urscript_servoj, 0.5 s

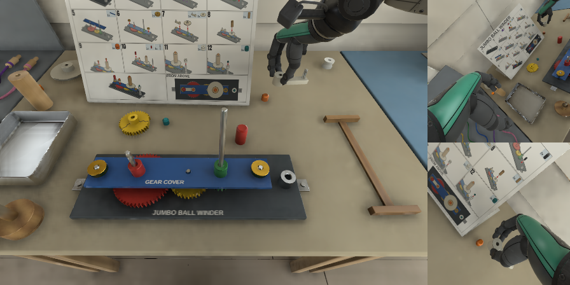R joints 122 51 -102 100 78 -56 35, 636 -157 76, 1 0 -100, 94 33 0, 19, tips 15 29 124, 25 63 125, 6 63 125, -10 42 56, -22 42 51. L joints 123 89 -58 94 111 -103 -9, 421 443 304, -5 -8 -100, -90 44 1, 70, tips 15 -4 124, 24 -89 125, 6 -89 125, -10 -40 66, -22 -40 59. Torso joints 115. Base. Head 0 34. Camera 219 0 354, 61 0 -79, 0 -100 0
servoj([2.1320, 0.8824, -1.7765, 1.7390, 1.3589, -0.9797, 0.6193]) # right
rq_move(204) # right
set_thumb([0.015, 0.029, 0.124]) # right
set_index([0.025, 0.063, 0.125]) # right
set_middle([0.006, 0.063, 0.125]) # right
set_ring([-0.010, 0.042, 0.056]) # right
set_little([-0.022, 0.042, 0.051]) # right
servoj([2.1490, 1.5606, -1.0112, 1.6351, 1.9295, -1.7989, -0.1606]) # left
rq_move(70) # left
set_thumb([0.015, -0.004, 0.124]) # left
set_index([0.024, -0.089, 0.125]) # left
set_middle([0.006, -0.089, 0.125]) # left
set_ring([-0.010, -0.040, 0.066]) # left
set_little([-0.022, -0.040, 0.059]) # left
set_torso([0.115])
set_base([0.000, 0.000, 0.0000])
set_head([0.0006, 0.6010])

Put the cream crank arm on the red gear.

servoj([2.1907, 0.8291, -1.7269, 1.9605, 1.4017, -1.0261, 0.6622]) # right
rq_move(242) # right
set_thumb([0.017, 0.044, 0.119]) # right
set_index([0.023, 0.054, 0.123]) # right
set_middle([0.006, 0.056, 0.122]) # right
set_ring([-0.010, 0.042, 0.057]) # right
set_little([-0.021, 0.042, 0.051]) # right
servoj([2.1523, 1.5582, -1.0082, 1.6322, 1.9286, -1.8033, -0.1595]) # left
rq_move(69) # left
set_middle([0.006, -0.090, 0.125]) # left
set_little([-0.021, -0.040, 0.059]) # left
set_torso([0.114])
set_base([0.000, 0.000, -0.0003])
